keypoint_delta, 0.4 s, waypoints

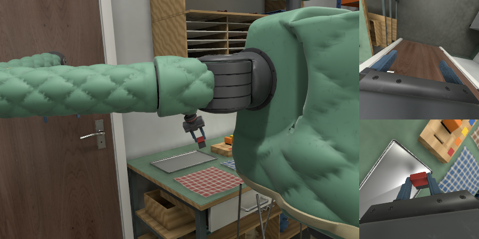R 90 424 1569, 34 91 23, 94 -32 -10, 39. L -467 186 1116, 0 100 0, -83 0 -56, 110. Base. Camera 1346, -1 19 98, 100 6 0

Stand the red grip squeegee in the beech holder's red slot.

R533518510576446555500473548 L500501500 B500500500
